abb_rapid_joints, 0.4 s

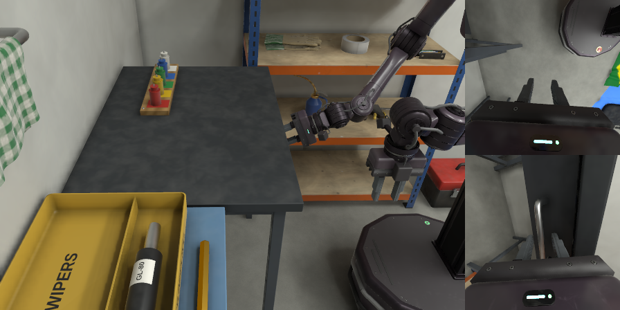R joints 14 20 -58 66 35 -18 -48, 592 -141 714, 90 0 -43, 43 0 90, 38. L joints -8 -7 12 113 -20 -105 -83, 395 254 817, 0 0 -100, -100 0 0, 36. Torso joints 756. Base. Camera 787 927 1422, -4 -81 -58, -100 4 1
T_ROB_R: MoveAbsJ [14.4,19.8,-58.2,65.7,34.8,-17.8,-48.0], vmax, fine, tool0;
T_ROB_R: g_MoveTo 37.7;
T_ROB_L: MoveAbsJ [-8.0,-6.9,12.4,113.4,-20.4,-104.9,-83.5], vmax, fine, tool0;
T_ROB_L: g_MoveTo 35.8;
Set_torso [755.8];
Set_base [0.0,0.0,0.0];

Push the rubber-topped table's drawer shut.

T_ROB_R: MoveAbsJ [10.7,23.3,-58.9,73.6,37.8,-20.0,-50.2], vmax, fine, tool0;
T_ROB_L: MoveAbsJ [-8.2,-7.0,12.4,113.5,-20.4,-104.9,-83.5], vmax, fine, tool0;
T_ROB_L: g_MoveTo 35.2;
Set_base [-0.2,0.0,0.0];
